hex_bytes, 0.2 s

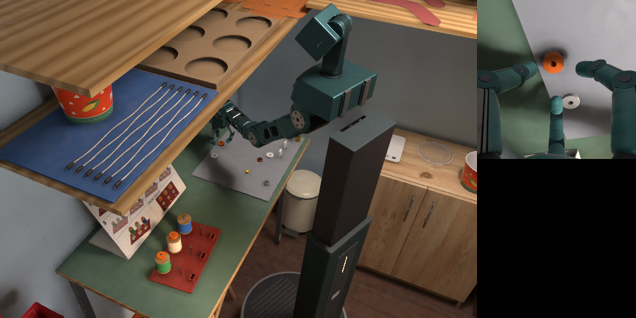R -78 1287 1604, 0 100 0, 35 0 -94, 54, tips 0 -35 152, 31 18 152, -31 18 153. Base. Camera 2223, 1 66 75, 100 -1 0

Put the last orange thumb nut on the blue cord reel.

84F7B8851800800800A1B800800800800800800800800800800800800
